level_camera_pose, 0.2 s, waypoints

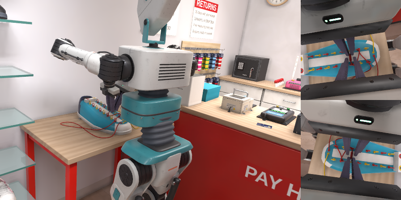R -172 475 1463, -32 94 -14, -73 -15 66, 7. L -196 475 1436, 6 95 30, 73 16 -66, 20. Base. Camera 1357, 3 26 96, 100 -10 0
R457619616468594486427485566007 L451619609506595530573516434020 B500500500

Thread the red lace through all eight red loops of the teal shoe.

R457619616468594486427485566000 L451619609506595530573516434000
